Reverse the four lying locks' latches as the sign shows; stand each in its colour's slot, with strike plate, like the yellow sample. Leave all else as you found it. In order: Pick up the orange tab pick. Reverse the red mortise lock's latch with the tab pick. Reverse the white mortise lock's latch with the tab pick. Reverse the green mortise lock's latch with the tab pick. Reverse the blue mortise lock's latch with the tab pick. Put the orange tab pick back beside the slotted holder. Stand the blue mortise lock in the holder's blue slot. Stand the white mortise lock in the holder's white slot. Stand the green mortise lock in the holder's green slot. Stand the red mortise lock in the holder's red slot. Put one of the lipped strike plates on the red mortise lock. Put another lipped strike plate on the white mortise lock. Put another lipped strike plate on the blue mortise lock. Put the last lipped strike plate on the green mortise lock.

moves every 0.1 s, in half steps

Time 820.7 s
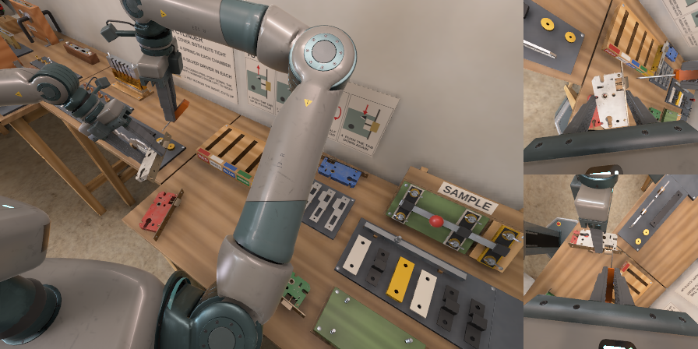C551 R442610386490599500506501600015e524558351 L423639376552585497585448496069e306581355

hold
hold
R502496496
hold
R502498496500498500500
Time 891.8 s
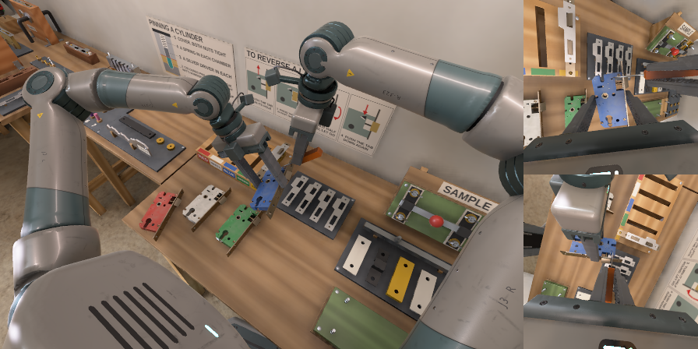C551 R522620357493600503538500593015e590560299 L506638351548586481580449468069e390585371

hold
hold
hold
R510488495
R517476491
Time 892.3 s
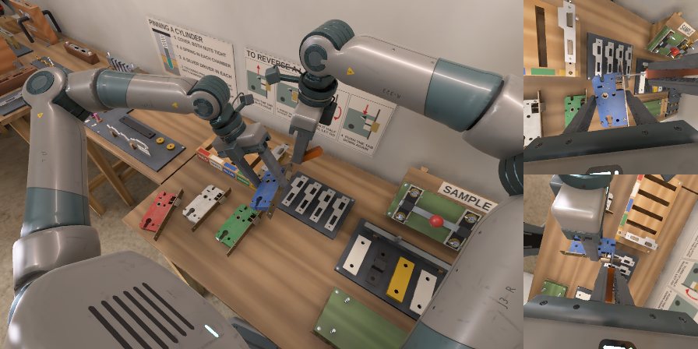C551 R523619357493600503538500593015e590560299 L506638351548586481580449468069e390585371

R529458482500498502500
R534446473
R532444471
R526452474
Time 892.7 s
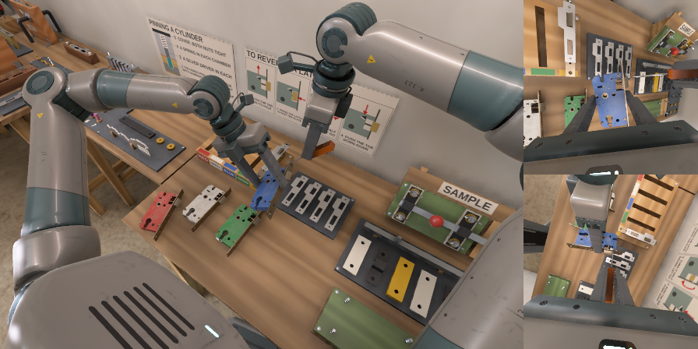C551 R527612355492600503537500593015e593558294 L506638351548586481580449468069e390585371

R515468483
hold
hold
R502496496
hold
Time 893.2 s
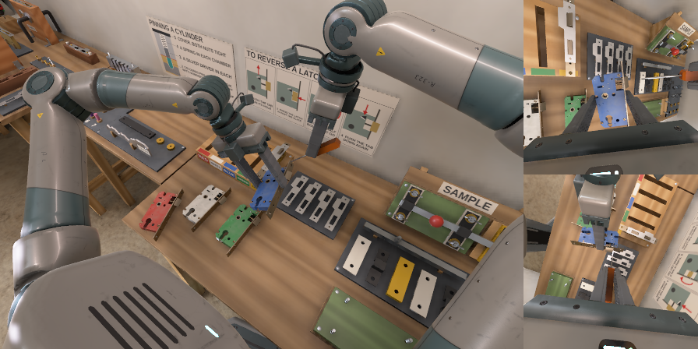C551 R529609353492600503537500593015e594557292 L506638351548586481580449468069e390585371

hold
hold
B500500501
B501504508
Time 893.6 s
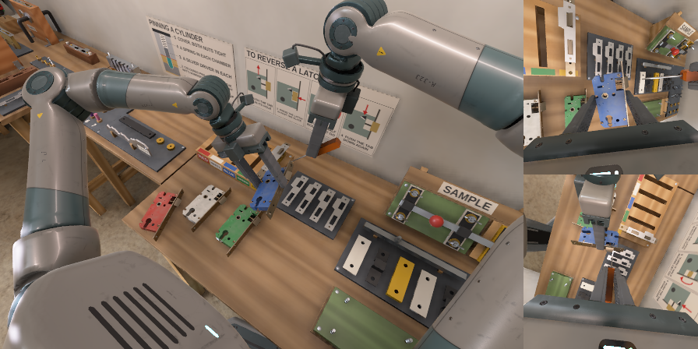C551 R529608353492600503537500593015e594557292 L506638351548586481580449468069e390585371

B503511522
B505519537
B507526551
B508532562
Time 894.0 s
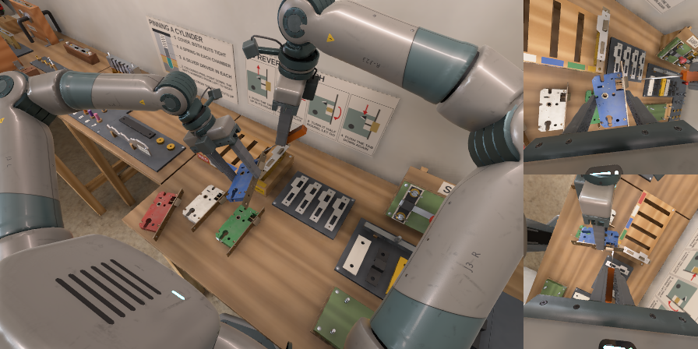C551 R507609364491600502525500597015e582557308 L485638359549586487583449478069e371585367

R494498498 B509536570
B509537573
B508536573
B508534569
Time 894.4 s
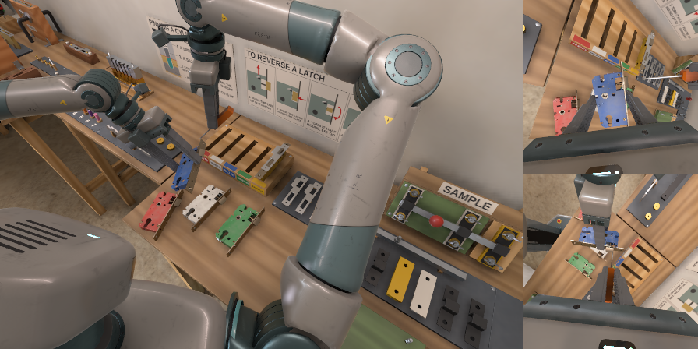C551 R470609377492600500507500600015e551557339 L449639368551586497585448494069e332585352

B507531562
B506525551
B504518537
B503510521
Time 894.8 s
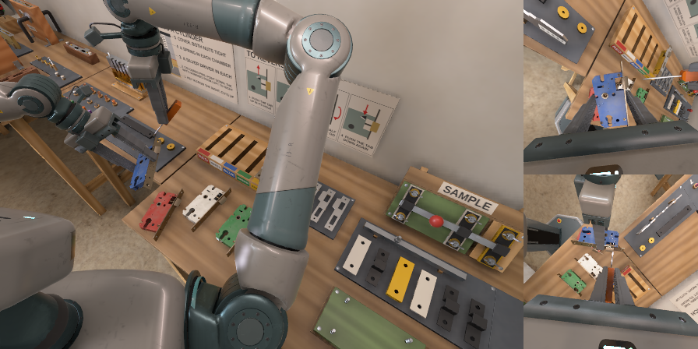C551 R437608381492600499491500600015e525557356 L418638369552585505585448508069e307585336

hold
hold
hold
hold
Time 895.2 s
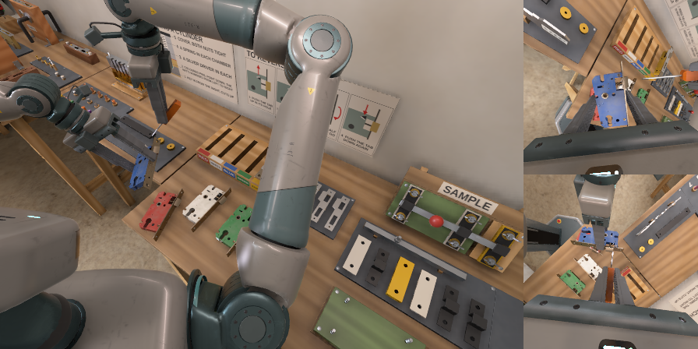C551 R438608381491600499490500600015e523557357 L419638369551586505586449508069e305585335

hold
hold
hold
hold
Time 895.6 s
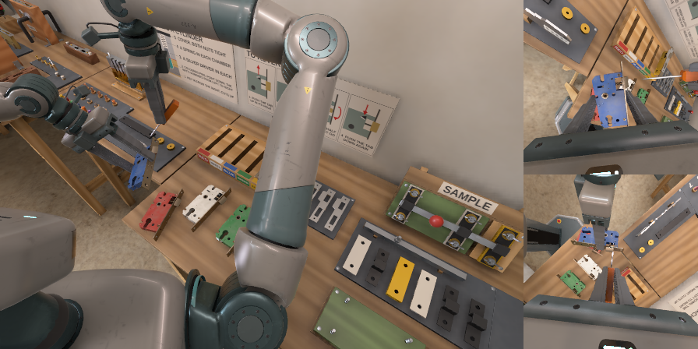C551 R437608381492600499490500600015e523557357 L418638369551586505585449508069e305585334

R508502501500506498500
R512506505498516496500
R525518512495534490500
R540526521493552487500
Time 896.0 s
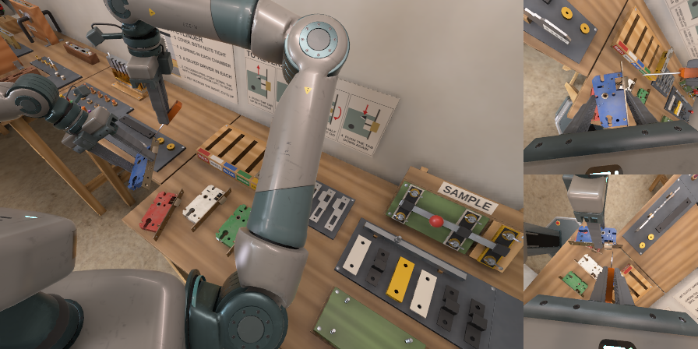C551 R438610382493600499498501600015e523557357 L418638369551586505585449508069e305585334

R552536528492570481500
R563542535494582476500
R567546537496588472500e488492499
R569548538500590470500e484492499
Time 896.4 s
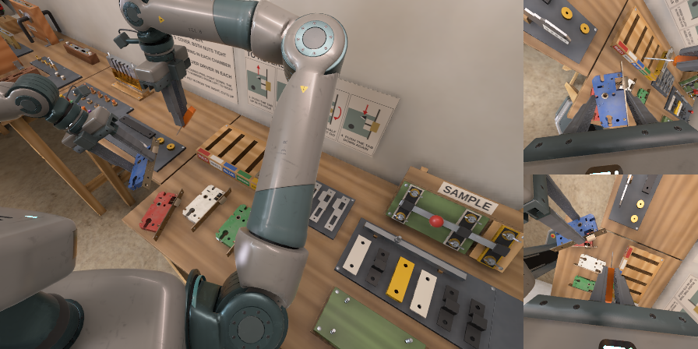C551 R449617389505600494544503590015e522556357 L418638369551586505585449508069e305585334

R569548538502590470500e482492499
R569548538506590469500
R570548540507592467500
R570546540511590467500
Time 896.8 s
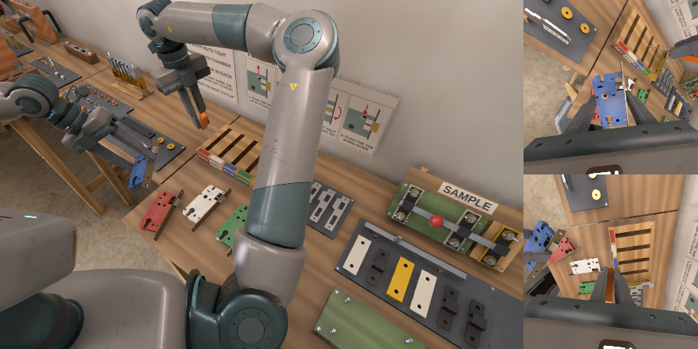C551 R459625395518598490581491558015e520555357 L418638369551586505585449508069e305585334

R570546540513590465500
R569546538517588464500
R569546538519588464500e463504511
R569546538523586464500
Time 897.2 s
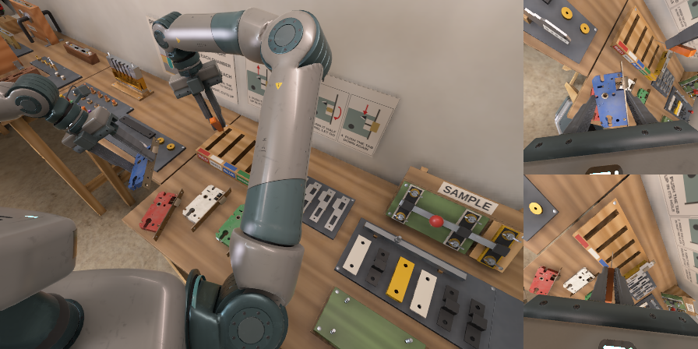C551 R470633402531594486595470512015e516556359 L418638369551586505585449508069e305585334

R569546538525586462500
R569546538529584461500
R569546538531582459500e468538531
R570544540533580459500e471544533
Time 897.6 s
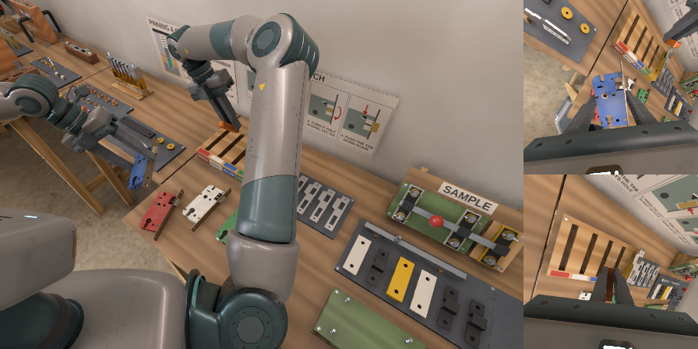C551 R479640407541589482584455470015e510557361 L418638369551586505585449508069e305585334

R570544540535580459500e477556538
R570544540539578457500e477560538
R567544539543576456500e475558536
R567544539544574454500e479568538
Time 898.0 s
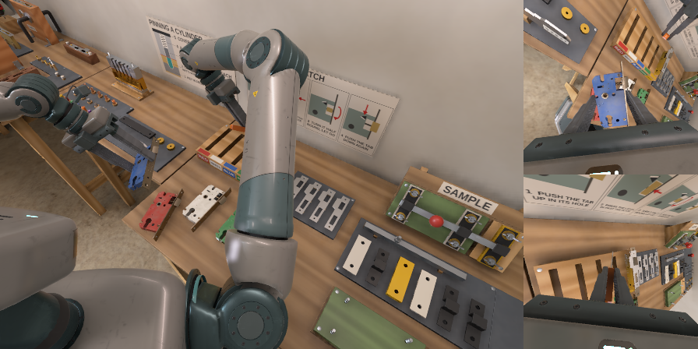C551 R491648415554581478545450426015e507566366 L418638369551586505585449508069e305585334

R567544539546572454500e475568536
R567544539548570454500e473570534
R568544541550568454500e477578534
R567544539552566454500
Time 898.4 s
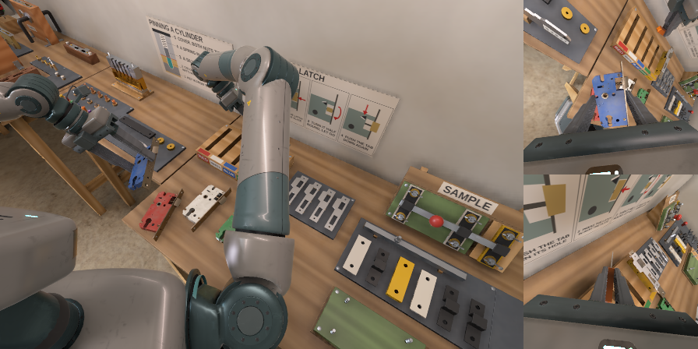C551 R502655422564572474500466406015e504576371 L418638369551586505585449508069e305585334

R563548537551560456500e479588532
R559552533549552458500e479590532
R546558524539540467500e484586527
R534562517530528475500
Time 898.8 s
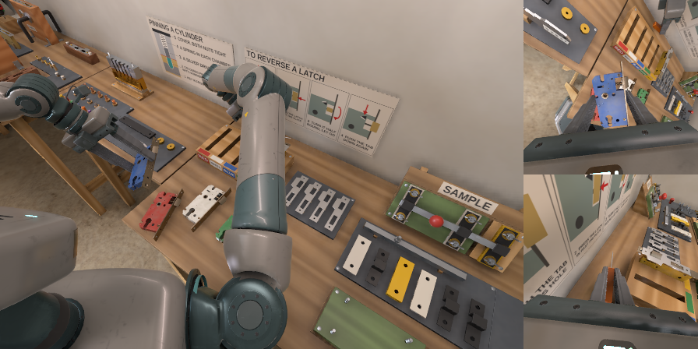C551 R511664427572564472469493405015e502588376 L418638369551586505585449508069e305585334

R519558508517516485500
R508550503
R502536500
R502522498502500500500
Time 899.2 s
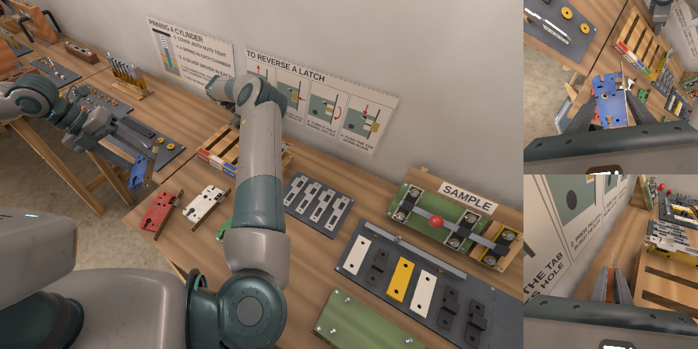C551 R512672428573562471464500407015e500596378 L418638369551586505585449508069e305585334

hold
hold
hold
hold
R502500498500500500519 L504496500502500494500
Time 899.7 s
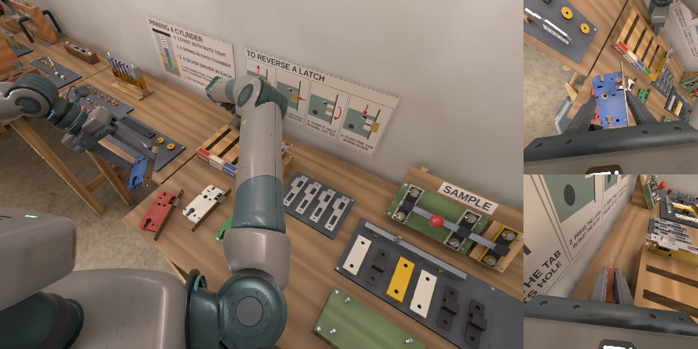C551 R512672428573562472464500407015e500597378 L418638369551586505585449508069e305585334

L510496499501500486500
R502492498 L518496499502500474500
R500478496500500502510 L522494498503500466500
R493458491497498506500 L520494498503500466500
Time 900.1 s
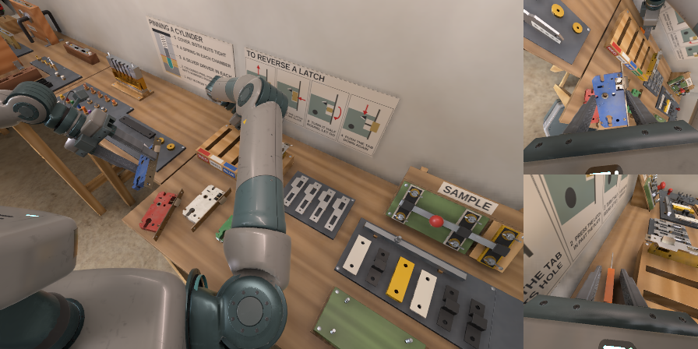C551 R512671428573562472464500407044e500596378 L420638370562578506578438507069e301590333

R487440483493494513500 L516492499502500470500
R469428470488486527500 L510494499
R454424456481476542500 L506494500501500490500
R437432439475466556500
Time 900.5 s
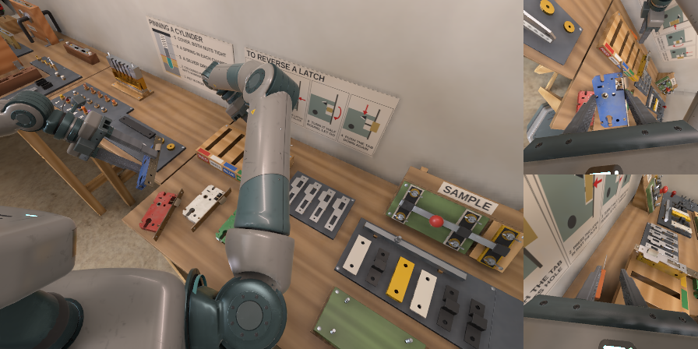C551 R508662425567569473470491405044e506586375 L422638370570571506571430507069e298597331

R424444428471456567500 L504496498
R413452421472450573500
R409456417474446574500
R407456415478442576500
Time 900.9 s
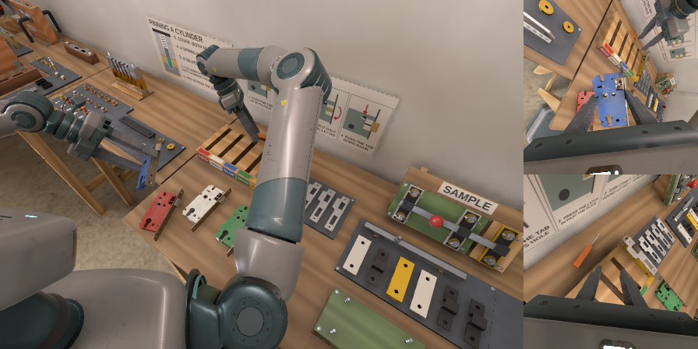C551 R494653412542587476508470405044e521575368 L422638370570571507571430507069e298597331

R405456416484440576500
R405454416488436577500e597492460
R403452418494436577500
R403452418500434574500
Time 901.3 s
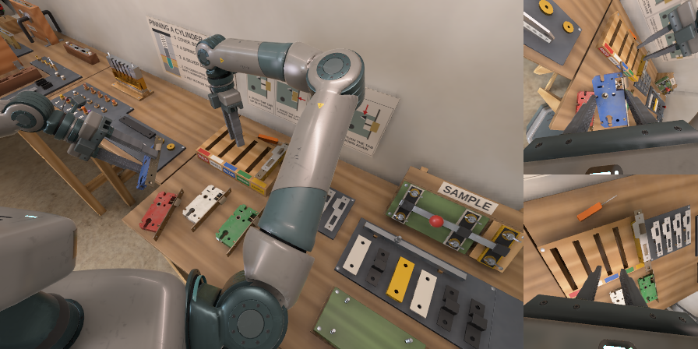C551 R479647399512597480550477417044e536572362 L422638370570571507571430507069e298597331

R403452418506434574500
R405450418512434571500
R405448418516434573500
R405446418522434570500
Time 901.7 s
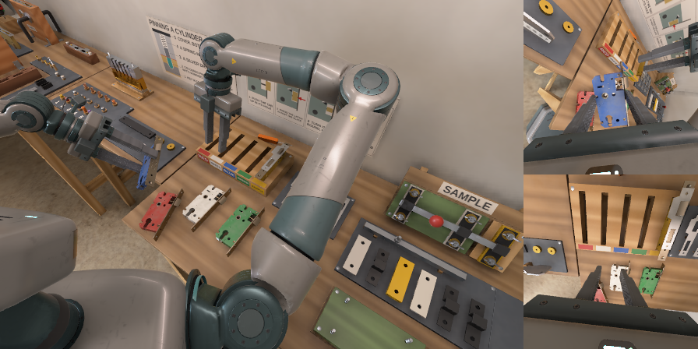C551 R464639387480597486580508441044e550576356 L422638370570571507571430507069e298597331

R403446418528434570500
R403444418534436569500
R405444418538440567500
R407446421541444565500e547550482
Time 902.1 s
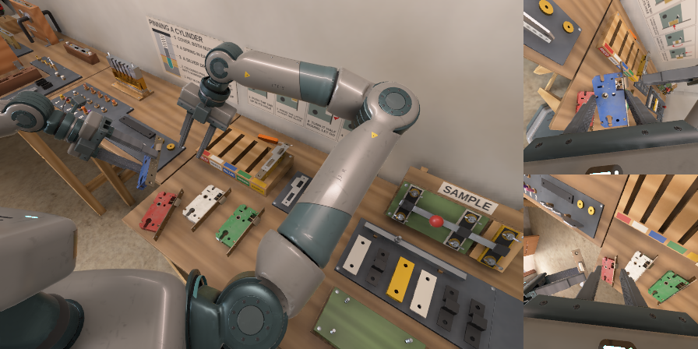C551 R449631374451586491585546475044e560583352 L422638370570571507571430507069e298597331

R412454425541450559500
R419470438536462549500
R430486452527472538500
R447502470
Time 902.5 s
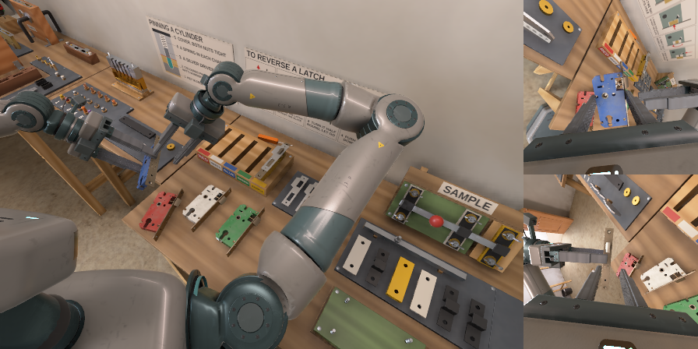C551 R436626365432573494573568503044e564589351 L422638370570571507571430507069e298597331

R464508483507490513500
R479508492502496506500
hold
hold
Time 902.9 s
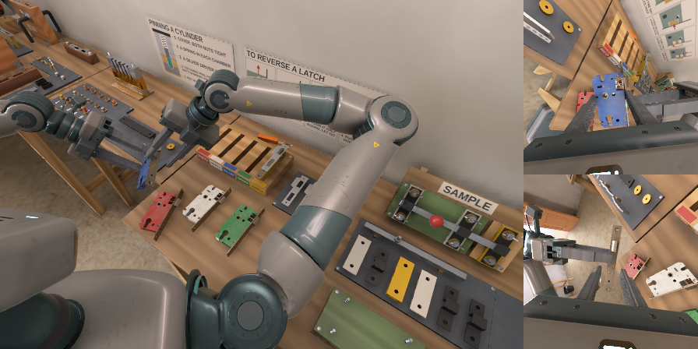C551 R433628364429570493570571507044e563591353 L422638370570571507571430507069e298597331

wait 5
R498500498 L498498496
hold
hold
L500496498
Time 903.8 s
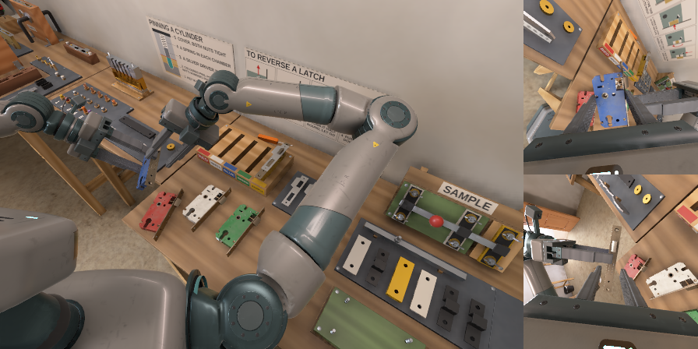C551 R432628364429570493570571506044e563592353 L422638370570571507571430507069e297597331

hold
hold
R492506497
R484516495
R469530494
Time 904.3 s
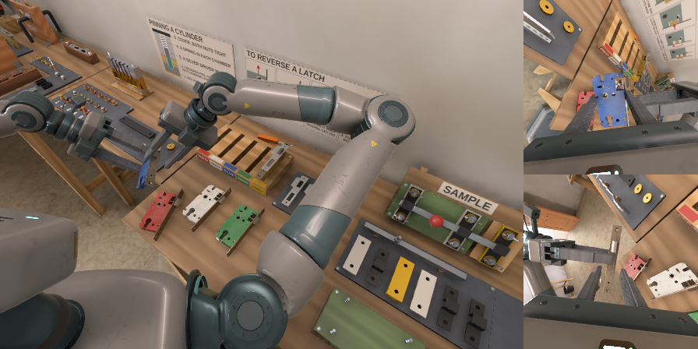C551 R432629364429570493570571506044e562592354 L422638370570571507571430507069e298597331

R461536493
R463534493
R471526494502500500500
hold
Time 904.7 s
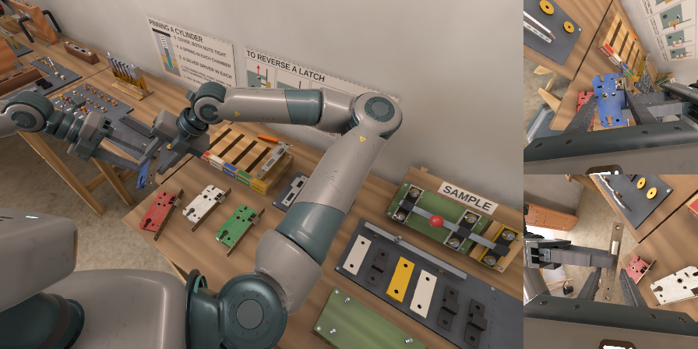C551 R426634363430571493570571507044e557593357 L422638370570571507571430507069e298597331

R494506497
hold
R500500498500500500460
R500498498500500500460
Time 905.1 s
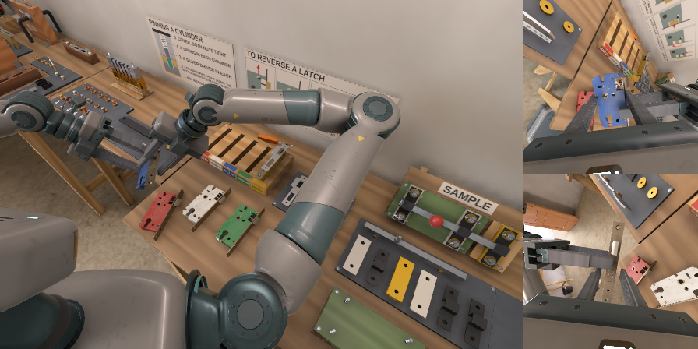C551 R425635363430571494570571507044e557593358 L422638370570571507571430507069e298597331

R500498498500500500460
R500498498500500500479
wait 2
L502498498500500500519
hold
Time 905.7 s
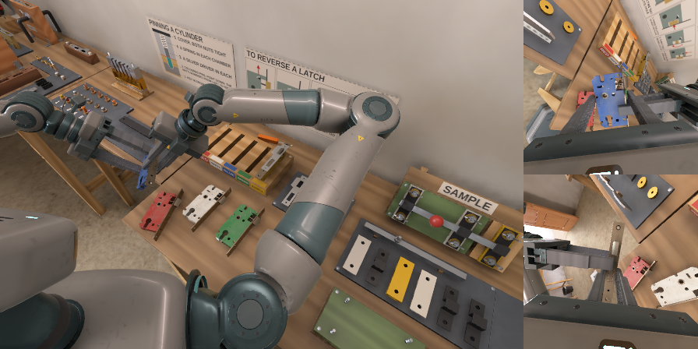C551 R425635363430571493570571507022e557593358 L422638370570571507571430507077e298597331

R500498498
L500500496
L498498496
L494494497
R504496500 L488486495
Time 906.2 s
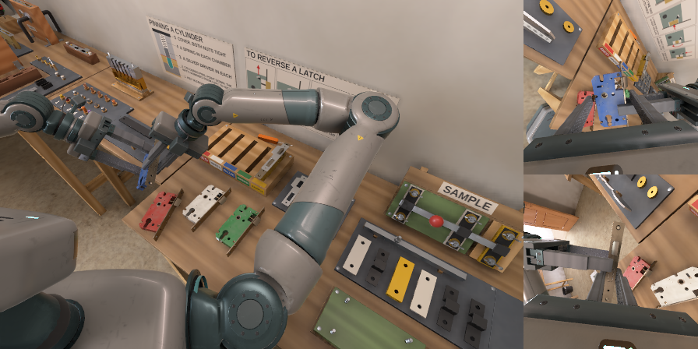C551 R425636363430571493571571507022e556593358 L422638370570571507571430507088e297597331

R508496501 L478474496
R525496508498504496500 L469466494
R548498522495510488500 L465462495
R576498542490518477500 L467466495
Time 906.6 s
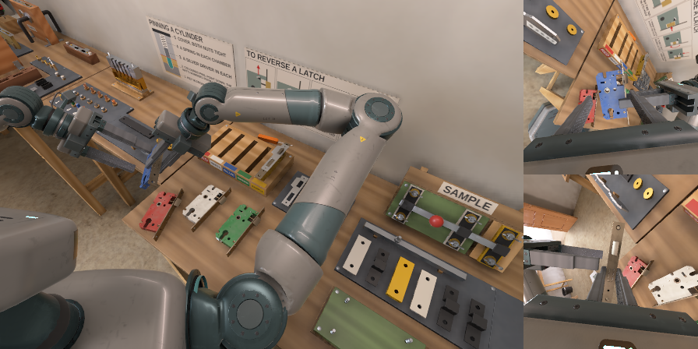C551 R428636365431572494572569505022e558593357 L418634369570571507571430507088e295597327

R601498562487528465500e524466472 L475472494
R623498578484536457500e518454470 L484482495
R636498587484542451500e512450473
R642498593486546449500e502448478 L502498496500502502500
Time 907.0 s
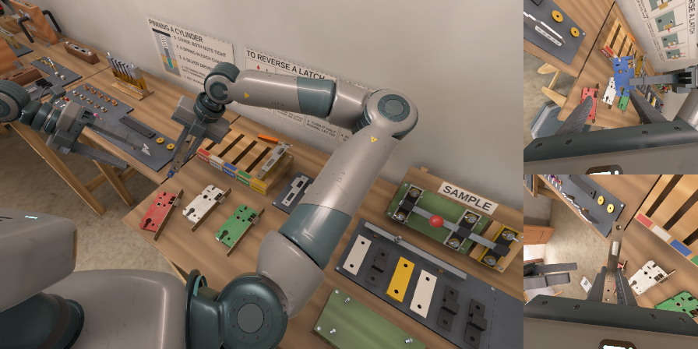C551 R445636376447585498584552486022e562587352 L414630369570571507571430507088e293596325

R644496595488550447500e495448482 L512506495502504506500
R644494596492550449500e489450487 L529518492507510515500
R642496593496550450500 L551534488512518525500
R629506584498546454500 L573548484515528537500
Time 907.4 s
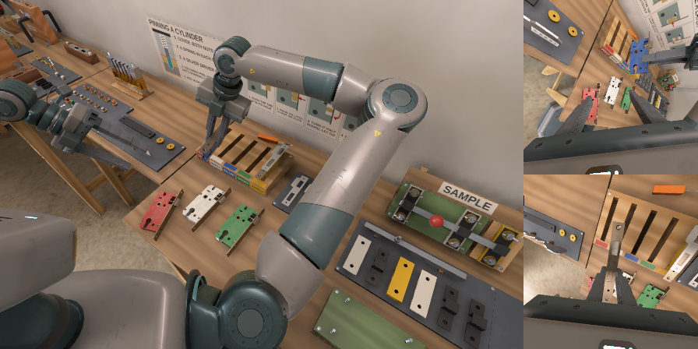C551 R467636391472596502588527460022e561579350 L418633368566575506575434502088e297593329

R608522567501540462500 L593562482518536545500e631436604
R578540550502528472500 L603568480518542551500
R548556528503518482500 L606572477516544553500
R525558514 L606570477514546553500
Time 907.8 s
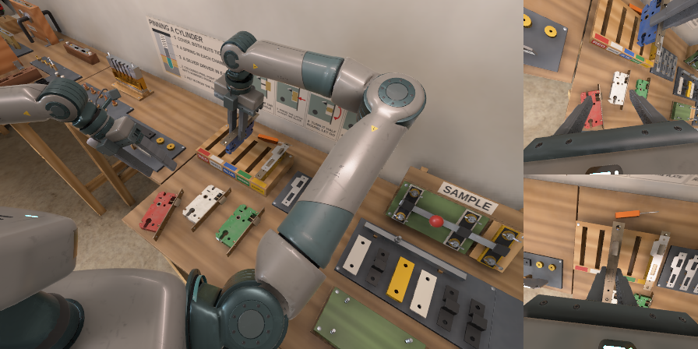C551 R482642401490599506583512445022e560578350 L433643366545589501587456479088e320583346

R510546503 L606570475512548553500
R502528500 L601566478508548550500
R500514498500500500500 L593562478506546546500
L577550482503538538500
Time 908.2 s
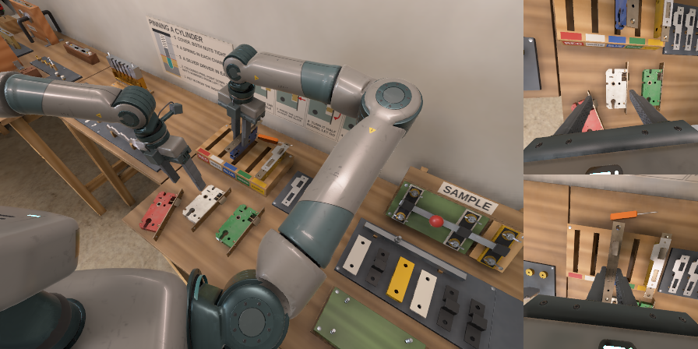C551 R483648401492599506582510444022e560581351 L449654363518598497587483454088e353578358

L555536485502528528500
L533520489501518518500
L515508493
hold
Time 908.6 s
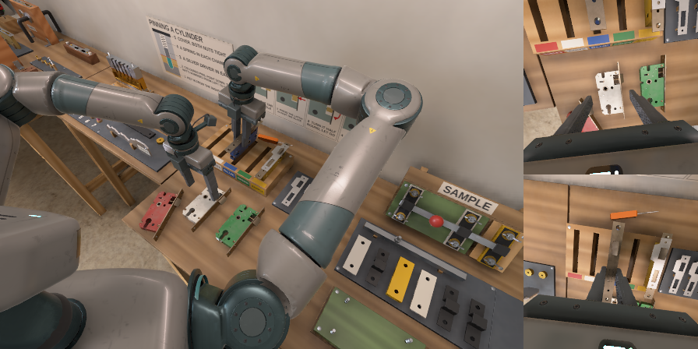C551 R483649401491599506582510444022e560581351 L457659361505600497582494444088e370577361

hold
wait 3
R498494496 L498498498
L496498498
hold
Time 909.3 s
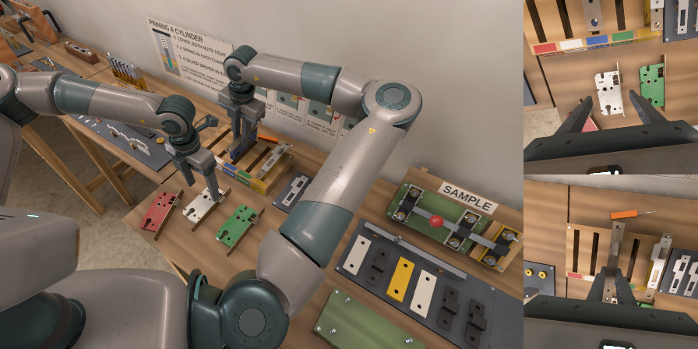C551 R483649401491599506582510444022e560581351 L457659361504600497582495443088e370577361

hold
R498494498 L498498498
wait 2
R500496496504500504500 L498510498
R502496496509500509500 L498524498
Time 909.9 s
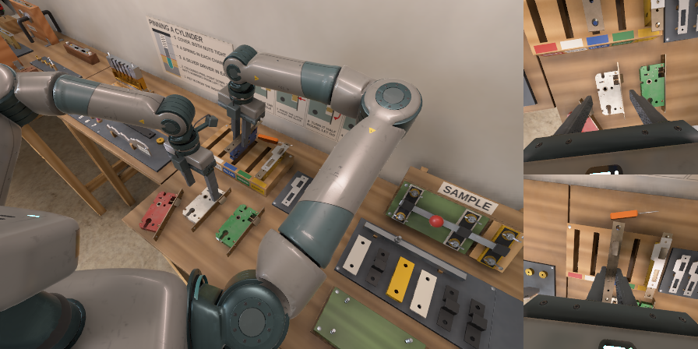C551 R483649401491599506582510444022e560581351 L457659361504600497582494443088e370578361

R505498494511502513500 L498542498500500498500
R506500496511502515500 L500554498
R504504496 L500558498
R500510498 L498554498e507530509
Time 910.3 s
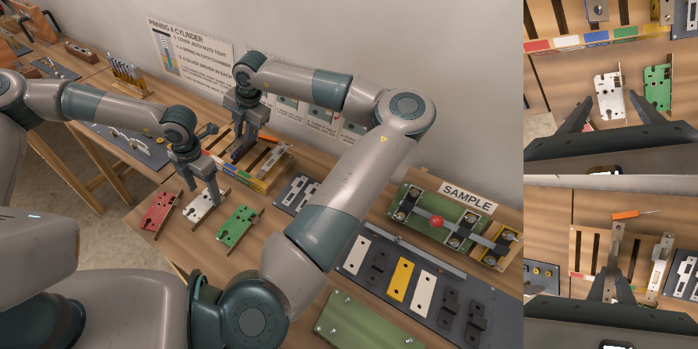C551 R484649401484598511580520444022e566584347 L457667361505600496582494443088e370582363

R498514496502500502500 L498544498
R500516496e502506500 L498534498
R502512496 L500520496
R505506494 L498510496
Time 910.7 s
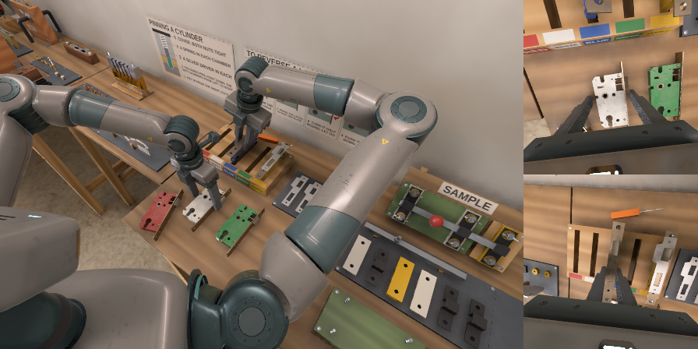C551 R484652401483598512580521444022e567585347 L457673361505600496582494443088e371585364

R502504496498500494500
R498504498495500490500 L498500498500500500460
R490510503489500483500 L498498498500500500460
R486514505486500477500 L498498498500498500460
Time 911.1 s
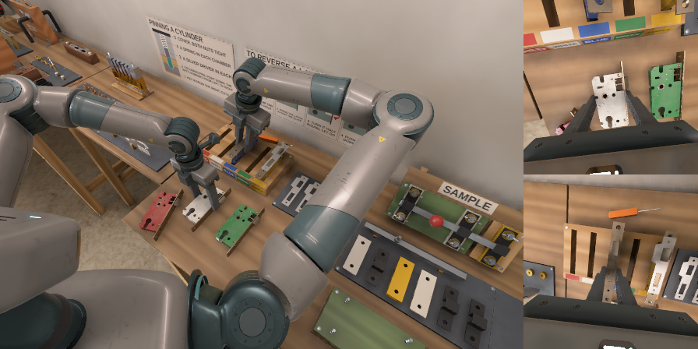C551 R484654401487599509581516443022e564584349 L457674361505600496582494443069e371585364

R486520505484500475500 L498498498500500500490
R488522505486500479500 L498498498500500500490
R492522503493500485500 L498498498500500500490
R496520500497500492500
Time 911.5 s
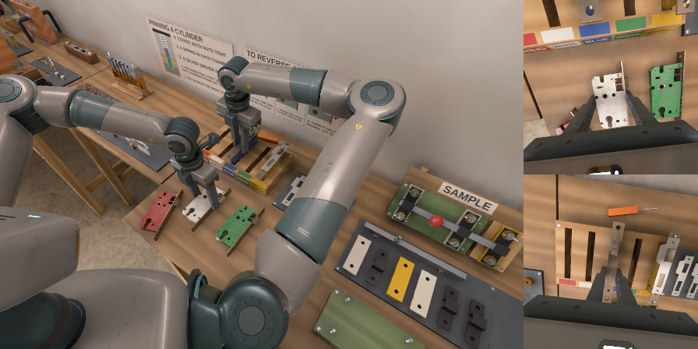C551 R483658402499600501582501443022e555583356 L457674361505600496582494443069e371585364

R498516498
R500512498
hold
hold
